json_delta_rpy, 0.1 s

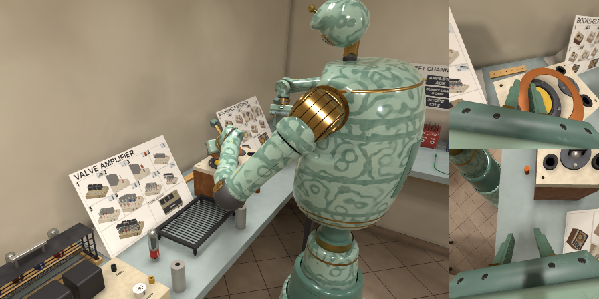R 397 -394 207, -10 33 -94, 96 29 0, 41. L 525 -15 207, 70 -44 -57, -52 -85 1, 19. Base. Camera -174 968 735, 50 -77 -40, -84 -55 0

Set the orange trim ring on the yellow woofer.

{"left": {"position": {"x": 0.1, "y": 1.5, "z": -8.2}, "rotation": {"roll": 0.2, "pitch": -0.4, "yaw": 0.4}, "grip": 0.12}}
